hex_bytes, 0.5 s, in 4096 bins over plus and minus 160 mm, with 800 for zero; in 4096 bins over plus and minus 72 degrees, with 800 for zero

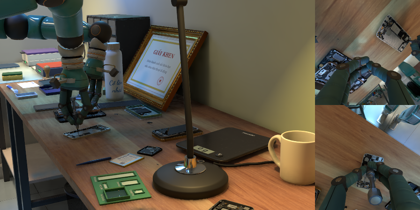R -236 336 1185, 1 100 0, -86 0 51, 3, tips 0 -9 145, 12 9 145, -12 13 145. L -232 335 1341, -20 95 -23, -33 -29 -90, 0, tips 0 6 145, 12 -4 146, -12 -3 146. Base. Camera 391, -1 25 97, 100 2 0

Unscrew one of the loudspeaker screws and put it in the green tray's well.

8077FF7F9800800800FFF800800800800800800800800800800800800800800800FFF800800800800800800800800800800800800
